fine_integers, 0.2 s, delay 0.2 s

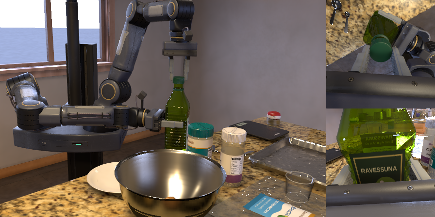R 323 484 124, 17 98 0, 98 -17 -1, 80. L 320 467 281, -1 0 -100, 17 -99 0, 38. Camera 1427 439 458, -97 -2 -25, -3 100 3
32341,48367,12382,-13375,-11150,-13332,8049,32016,46694,28119,-31280,-2643,84,3777

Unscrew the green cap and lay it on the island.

33894,48142,15008,-13330,-11295,-13259,7055,32040,46619,32302,-31313,-2546,54,2792
